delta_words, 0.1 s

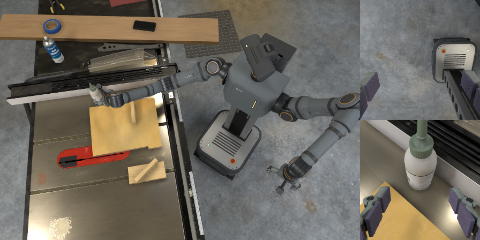R -437 1355 770, -55 69 47, 65 -1 76, 81. L 451 1232 271, 0 100 0, -81 0 58, 106. Camera 1460, 0 91 42, 100 0 0

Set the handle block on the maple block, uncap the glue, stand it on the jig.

R left 33 down 16 away 27 cw 1 tipleft 1 close 4 L right 0
